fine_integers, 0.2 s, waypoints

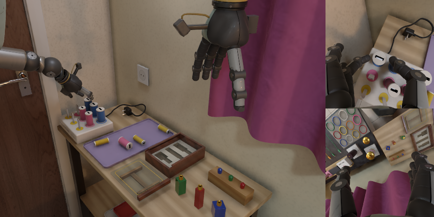R 530 -109 452, 0 0 -100, 0 100 0, 126, tips 0 -75 145, 23 74 147, 0 74 147, -23 74 147. L 257 627 126, 47 44 -77, 68 -73 0, 40, tips 0 30 144, 23 -81 143, 0 -28 146, -23 -82 143. Base. Camera 283 -573 673, 24 85 -47, 96 -27 0
52953,-10929,45209,-8,-31399,35,12610,0,-7532,14508,2303,7366,14673,0,7366,14673,-2303,7366,14673,25705,62735,12625,-25503,-10051,-9231,3957,0,2954,14418,2303,-8084,14348,0,-2773,14644,-2303,-8191,14343,0,0,0

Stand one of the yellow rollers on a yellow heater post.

52940,-10930,45189,-7,-31390,36,12610,0,-7528,14510,2303,7360,14675,0,7360,14675,-2303,7360,14675,25614,62744,14113,-25511,-10044,-9228,4918,0,3354,14518,2303,-9483,13548,0,-3318,14637,-2303,-9591,13543,-2,3,5
